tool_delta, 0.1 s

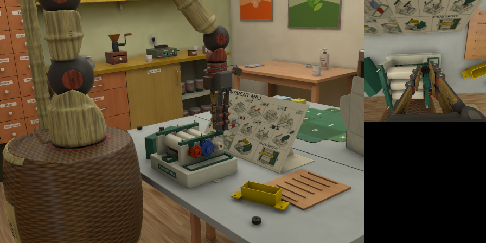R 99 382 1272, 0 100 0, 56 0 -83, 22. Base. Camera 1254, -2 28 96, 100 6 0

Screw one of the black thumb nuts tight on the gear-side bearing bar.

R500501499499501486514 B500500500
